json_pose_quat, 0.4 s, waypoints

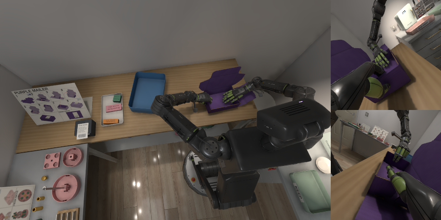R 440 -165 8, -22 26 -94, -1 96 27, 0, tips 54 105 74, 22 117 119, 4 122 122, -13 118 118, -38 117 92. L 433 55 59, 3 -32 -95, -8 94 -32, 4, tips 15 -43 122, 23 -62 125, 6 -62 125, -10 -43 56, -22 -41 51. Base. Camera -62 403 1130, 41 -3 -91, -14 -99 -3
{"right": {"position": [0.440, -0.165, 0.008], "rotation": [0.109, 0.022, -0.985, -0.133], "gripper": 0.000, "thumb": [0.054, 0.105, 0.074], "index": [0.022, 0.117, 0.119], "middle": [0.004, 0.122, 0.122], "ring": [-0.013, 0.118, 0.118], "little": [-0.038, 0.117, 0.092]}, "left": {"position": [0.433, 0.055, 0.059], "rotation": [0.009, -0.044, 0.986, -0.161], "gripper": 0.004, "thumb": [0.015, -0.043, 0.122], "index": [0.023, -0.062, 0.125], "middle": [0.006, -0.062, 0.125], "ring": [-0.010, -0.043, 0.056], "little": [-0.022, -0.041, 0.051]}, "base": [0.000, 0.000, 0.000]}

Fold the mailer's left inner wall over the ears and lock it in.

{"right": {"position": [0.436, -0.166, -0.001], "rotation": [0.120, 0.021, -0.984, -0.130], "thumb": [0.056, 0.104, 0.075], "middle": [0.004, 0.121, 0.123]}, "left": {"position": [0.433, 0.058, 0.045], "rotation": [0.007, -0.045, 0.987, -0.152], "gripper": 0.000, "thumb": [0.018, -0.070, 0.108], "index": [0.021, -0.046, 0.119], "middle": [0.005, -0.048, 0.119], "little": [-0.021, -0.042, 0.052]}}
